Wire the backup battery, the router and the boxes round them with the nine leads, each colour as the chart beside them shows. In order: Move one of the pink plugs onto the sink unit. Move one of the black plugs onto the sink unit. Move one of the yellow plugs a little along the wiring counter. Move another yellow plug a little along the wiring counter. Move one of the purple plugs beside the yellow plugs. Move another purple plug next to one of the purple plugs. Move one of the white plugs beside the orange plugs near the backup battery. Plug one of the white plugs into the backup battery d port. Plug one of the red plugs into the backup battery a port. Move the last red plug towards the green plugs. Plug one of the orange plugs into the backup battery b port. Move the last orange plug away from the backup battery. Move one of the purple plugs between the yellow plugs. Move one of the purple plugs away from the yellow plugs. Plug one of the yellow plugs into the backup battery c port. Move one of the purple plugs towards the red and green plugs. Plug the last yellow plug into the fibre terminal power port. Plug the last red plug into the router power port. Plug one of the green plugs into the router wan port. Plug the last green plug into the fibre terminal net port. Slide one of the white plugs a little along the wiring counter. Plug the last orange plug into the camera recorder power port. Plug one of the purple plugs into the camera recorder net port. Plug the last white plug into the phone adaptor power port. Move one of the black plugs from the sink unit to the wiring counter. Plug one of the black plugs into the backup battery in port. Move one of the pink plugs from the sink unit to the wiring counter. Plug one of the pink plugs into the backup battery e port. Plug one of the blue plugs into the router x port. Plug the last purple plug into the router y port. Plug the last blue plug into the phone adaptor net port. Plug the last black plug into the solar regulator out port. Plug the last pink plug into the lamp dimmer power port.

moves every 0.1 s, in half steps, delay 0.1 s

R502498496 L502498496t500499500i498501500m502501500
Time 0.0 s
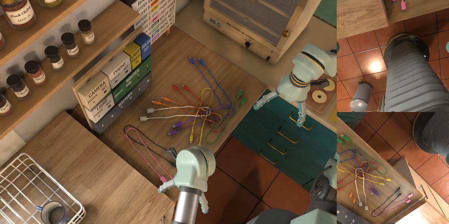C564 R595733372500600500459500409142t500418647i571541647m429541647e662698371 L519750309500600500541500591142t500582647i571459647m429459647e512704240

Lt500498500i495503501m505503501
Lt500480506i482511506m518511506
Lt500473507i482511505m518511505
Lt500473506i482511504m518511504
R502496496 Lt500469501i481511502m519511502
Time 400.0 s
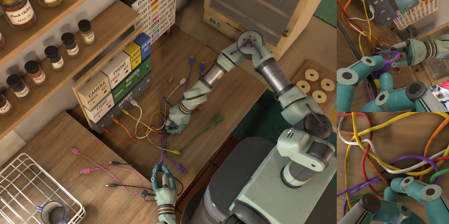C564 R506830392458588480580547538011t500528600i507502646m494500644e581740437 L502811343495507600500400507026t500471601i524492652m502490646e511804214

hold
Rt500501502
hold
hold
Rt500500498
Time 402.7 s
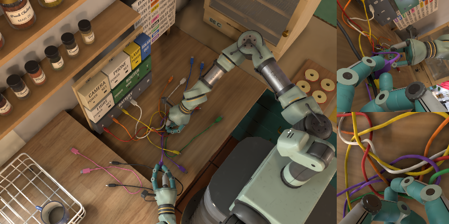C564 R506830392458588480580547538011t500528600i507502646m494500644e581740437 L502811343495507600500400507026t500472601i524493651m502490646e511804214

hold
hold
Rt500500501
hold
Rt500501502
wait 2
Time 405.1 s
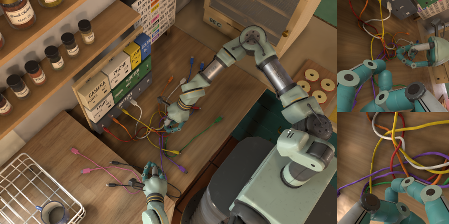C564 R504818386462587469567549556011t500528600i507503646m494501645e580733436 L491799343498544590499410544023t500472600i519492651m507493643e486782222

R490478454494446505500t500501502 L429420468465484498500t500500502
R490478454494446505500 L419412456470478499500
R489480452494446505500 L409406448476472497500
R489484452494448505500t500499498 L406402443479468497500t500500498
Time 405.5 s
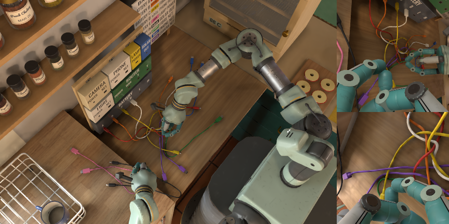C564 R503815379471585456547552571012t500529602i507503646m494501645e577738434 L479787338491561578493421561023t500472602i519492651m507493643e479769224

R486488452493448504500 L403402443481466495500
R486490452494448502500 L401402442481466495500
R486492452494448502500 L404404445481468495500
R486494452494446502500 L410408445482470494500
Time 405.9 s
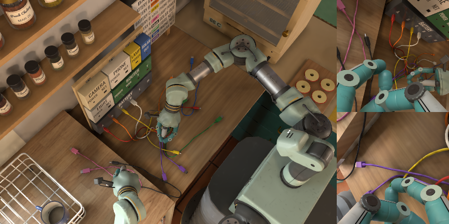C564 R500813371484583447524556579011t500528600i507503646m494501645e570743430 L463772328480570569479429567023t500472600i519492651m507493643e477759225

R487498451493446501500t500500501 L426422455485474494500t500500501
R487500451493446501500 L445442465488480495500
R487504451493448501500t500501502 L468464480t500500502
R486508452493448501500 L485480489
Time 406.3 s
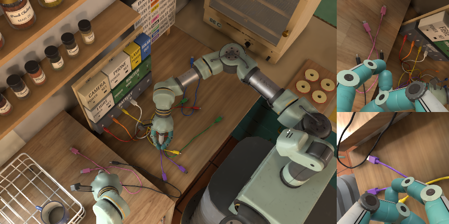C564 R498813363500581441500559581012t500528601i507503646m494501645e560746422 L450761321474576559468435569023t500472601i519492651m507493643e474753228

R488514455493448501500 L497490497498498501500
R490520457494448500500t500500498 Lt500500498
R493526461494450500500t500499498
R496530467493452498500
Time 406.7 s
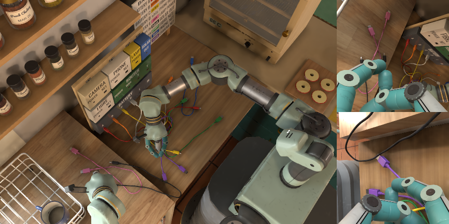C564 R496816356518579441478562576012t500528601i507503646m494501645e549750410 L449760320473577558467436569023t500472601i519492651m507493643e474753228

R499528474494460500500
R501522483496468498500
R502514490 Lt500500501
R505506496500490500500t500501501
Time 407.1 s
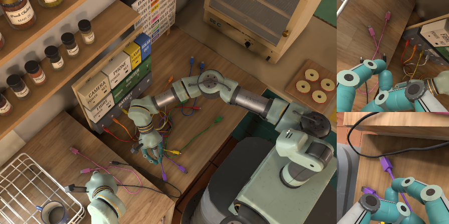C564 R496821352531577444463564567011t500528600i507503646m494501645e543754400 L449760320473577558467436569023t500472600i519492651m507493643e474753228

R504500499t500501502 Lt500500502
hold
hold
Rt500500498 Lt500500498
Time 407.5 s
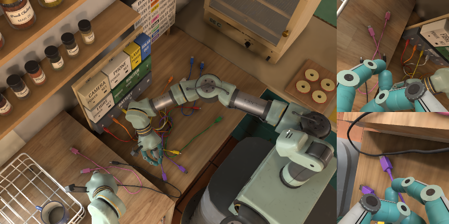C564 R496821352533577445461564566012t500528601i507503646m494501645e543755399 L449760320473577558467436569023t500472601i519492651m507493643e474753228

Rt500499498 Lt500501498
hold
R507496499
hold
Lt500499501
R506496500t500501501
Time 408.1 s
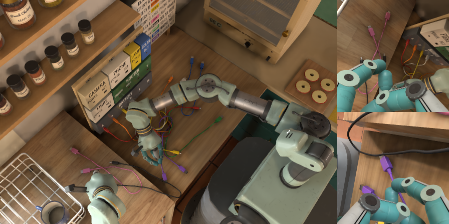C564 R496821352533577445461564566011t500528600i507503646m494501645e543754399 L449760320473577558467436569023t500472601i519492651m507493643e474753228

R506496500t500501502 Lt500499502
hold
hold
Rt500500499i505504501m494505502 Lt500501498
Rt500499498
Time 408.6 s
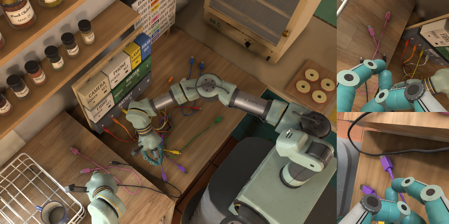C564 R496821352533577445461564566012t500528602i507503646m494501645e543754400 L449760320473577558467436569024t500472602i519492651m507493643e474753228

hold
hold
hold
Rt500500501m500501500 Lt500500501
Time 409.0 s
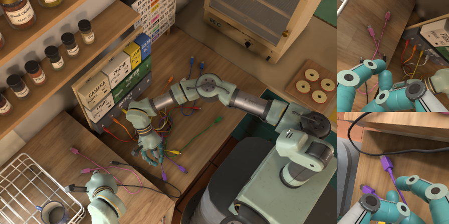C564 R496821352533577445461564566020t500528601i512506647m488507647e543754400 L449760320473577558467436569023t500472601i519492651m507493643e474753228

Rt500501501 Lt500499501
Rt500501502 Lt500499502
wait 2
Lt500500498
Rt500500499 Lt500501498
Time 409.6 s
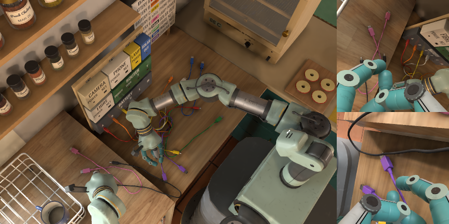C564 R496821352533577445461564566021t500529602i512506647m488507647e543754400 L449760320473577558467436569023t500472600i519492651m507493643e474753228

Rt500499498
hold
R507498496503502503500
R509502492507508505500 Lt500500501
R516506484516516510500
R522508474526524512500t500501501 Lt500499502
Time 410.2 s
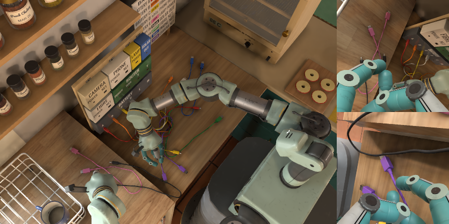C564 R496822351531578446461562568020t500528600i512506647m488507647e544753402 L449760320473577558467436569023t500472601i519492651m507493643e474753228

R526510465531530516500t500501502
R528512461533532514500e511458519
R523516468527528511500e504468505 Lt500500498
R518522475518518506500t500499498e496484495
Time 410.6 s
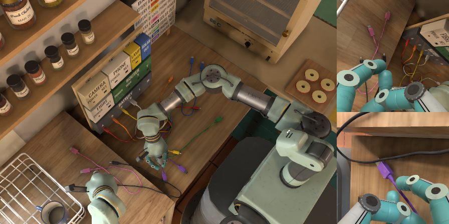C564 R499824346517588456469547583021t500528602i512506647m488507647e547747407 L449760320473577558467436569023t500472602i519492651m507493643e474753228

R513522484508510504500e494502492 Lt500501498
R510518487 L503498500
R506510492
Lt500500501
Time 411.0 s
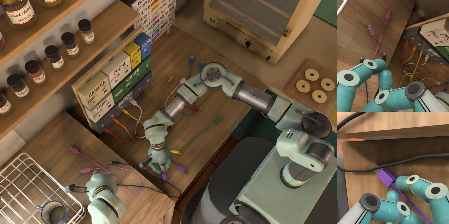C564 R501828343512591460473541587020t500528600i512506647m488507647e546747406 L449760320473577558467436569023t500472600i519492651m507493643e474753228

R505500496t500500501
Lt500499502
Rt500501502
hold
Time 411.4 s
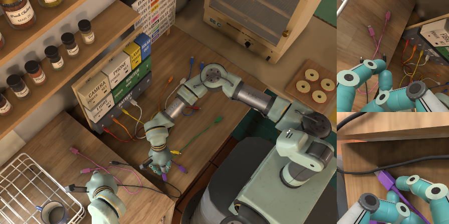C564 R501828343512591460473542587020t500528601i512506647m488507647e546747406 L449760320473577558467436569023t500472602i519492651m507493643e474753228

Ri491495496m508495497 Lt500500498
Rt500500498i488493493m512493493 Lt500501498
Ri488493493
Rt500499498i485494491m515493491
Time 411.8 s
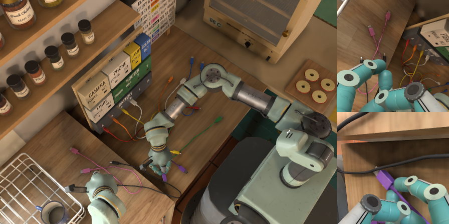C564 R501828343512591460473542587016t500528601i509503645m491503645e546747406 L449760320473577558467436569023t500472600i519492651m507493643e474753228

Ri485496491m516496490
Rm516498491 Lt500500501
Rt500500501
Lt500499502
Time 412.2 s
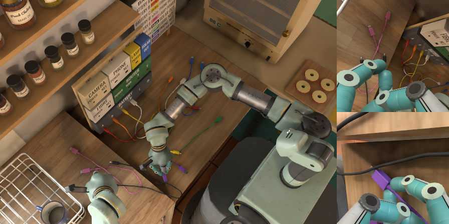C564 R501828343512591460473542587014t500528600i508500644m491501644e546747406 L449760320473577558467436569023t500472601i519492651m507493643e474753228

Rt500501502
hold
Lt500500498
Lt500501498
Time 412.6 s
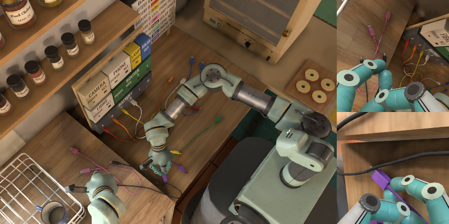C564 R501828343512591460473542587014t500528602i508500644m491501644e546747406 L449760320473577558467436569023t500472601i519492651m507493643e474753228

hold
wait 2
R508496504500496500500 Lt500500501
R512496508500492500500
R523492515499486498500 Lt500499502
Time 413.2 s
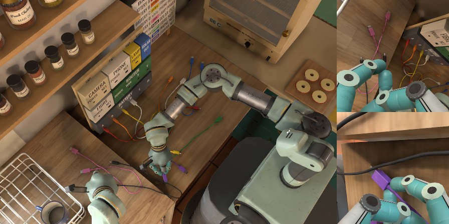C564 R502828343513591460472542586014t500529602i508500644m491501644e546747406 L449760320473577558467436569023t500472601i519492651m507493643e474753228

R531488521496480498500
R539474525493472498500
R543460526492468496500 Lt500500498
R549444530491462495500
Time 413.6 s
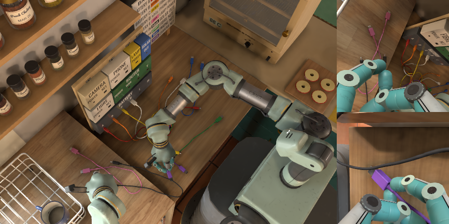C564 R507825347519590460461544581014t500529602i508500644m491501644e549746409 L449760320473577558467436569024t500472602i519492651m507493643e474753228

R558436532489458493500 Lt500501498
R569440541491454492500
R580456548491450492500
R586482556495448494500 Lt500500501
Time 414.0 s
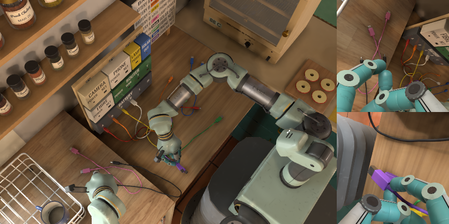C564 R517816353532587462445550567014t500529602i508500644m491501644e552740414 L449760320473577558467436569023t500472600i519492651m507493643e474753228

R587508557495448494500
R583530558497452497500 Lt500499502
R576546553497456497500
R563554544499462498500
